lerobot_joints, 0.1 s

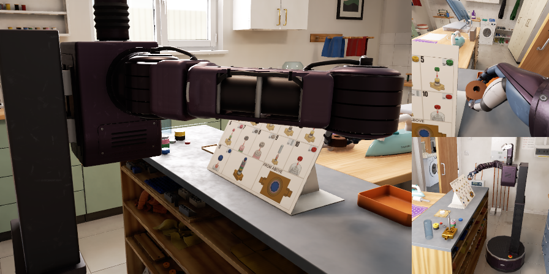R joints 89 61 -92 117 55 -49 96, 533 -130 198, 13 56 -82, 97 -23 -1, 40, tips 13 12 104, 20 65 106, 5 65 105, -9 35 47, -18 35 43. Torso joints 723. Base. Camera -152 -746 419, 46 85 -24, 88 -48 -1
{"j1.pos": 88.5, "j2.pos": 60.6, "j3.pos": -91.6, "j4.pos": 117.5, "j5.pos": 55.2, "j6.pos": -48.7, "j7.pos": 95.6, "grip.pos": 50, "thumb_x.pos": 12.5, "thumb_y.pos": 11.9, "thumb_z.pos": 104.4, "index_x.pos": 19.9, "index_y.pos": 65.1, "index_z.pos": 105.5, "middle_x.pos": 5.4, "middle_y.pos": 64.5, "middle_z.pos": 105.3, "ring_x.pos": -8.7, "ring_y.pos": 35.2, "ring_z.pos": 47.4, "little_x.pos": -18.2, "little_y.pos": 34.8, "little_z.pos": 43.3, "t1.pos": 723.3, "forward.pos": 0.0, "left.pos": 0.0, "turn_left.pos": 0.0}

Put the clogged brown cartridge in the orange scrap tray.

{"j1.pos": 86.9, "j2.pos": 55.5, "j3.pos": -94.8, "j4.pos": 104.6, "j5.pos": 55.0, "j6.pos": -41.9, "j7.pos": 92.3, "grip.pos": 32, "thumb_x.pos": 14.0, "thumb_y.pos": 30.2, "thumb_z.pos": 101.2, "index_x.pos": 18.9, "index_y.pos": 55.2, "index_z.pos": 104.1, "middle_x.pos": 5.2, "middle_y.pos": 54.7, "middle_z.pos": 102.9, "ring_x.pos": -8.4, "ring_y.pos": 34.9, "ring_z.pos": 47.7, "little_x.pos": -17.9, "little_y.pos": 34.8, "little_z.pos": 43.3, "t1.pos": 722.7, "forward.pos": -0.1, "left.pos": -0.2, "turn_left.pos": 0.0}
